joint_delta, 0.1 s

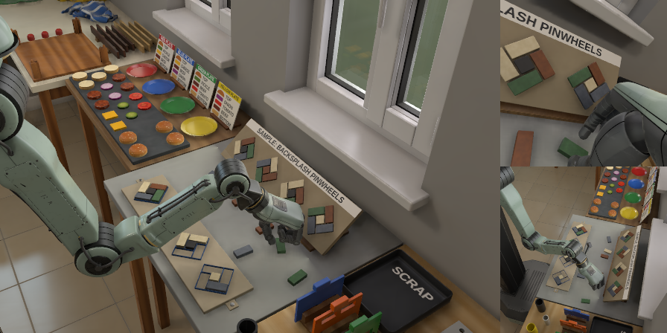R joints 19 12 111 -2 -85 10, 610 -166 33, 4 6 -100, 88 -47 1, 15, tips 20 33 148, 21 80 150, 8 52 89, -13 48 79. Torso joints 634. Base. Camera 51 -879 930, 44 67 -60, 84 -53 1

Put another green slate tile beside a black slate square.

R497494489495516508499t500501501i500498500m500500500r500500500 B500500500
